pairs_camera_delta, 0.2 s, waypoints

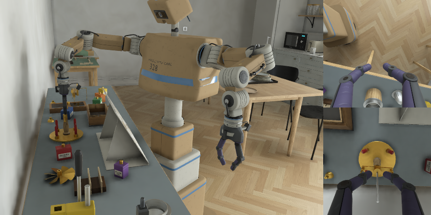R -510 16 1538, -4 95 31, 30 30 -91, 25, tips 0 -20 145, 0 22 146. L 233 197 1016, -3 95 31, 58 27 -77, 27, tips 0 22 146, 0 -21 146. Base. Camera 653, 3 -95 -31

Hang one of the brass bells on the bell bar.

R: position x=+17 y=-17 z=+19 rotation rx=+0.2 ry=+0.1 rz=+0.0 grip=+10 thumb thumb_x=+0 thumb_y=-8 thumb_z=+0 index index_x=+0 index_y=+6 index_z=+0 | L: position x=-21 y=-22 z=+34 rotation rx=+0.3 ry=-7.6 rz=-2.5 grip=-1 thumb thumb_x=+0 thumb_y=+0 thumb_z=+0 index index_x=+0 index_y=+0 index_z=+0 | base forward=+0 left=+0 turn_left=+0.0
